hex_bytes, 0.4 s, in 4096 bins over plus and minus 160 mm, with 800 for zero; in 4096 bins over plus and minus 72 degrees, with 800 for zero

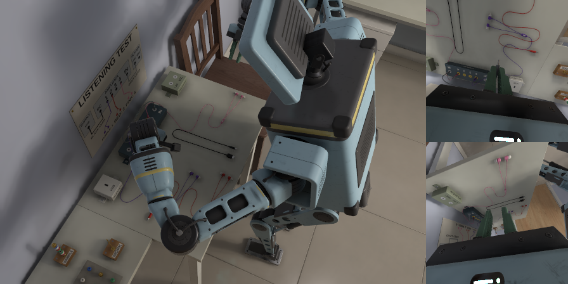R 116 1196 1096, -27 81 -52, 88 -1 -47, 22. L -159 1176 638, 5 99 15, -45 16 -88, 6. Base. Camera 1400, 2 86 51, 100 -2 0

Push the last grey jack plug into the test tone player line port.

800800800800800800CCF8488036618037C281EFFF800800800
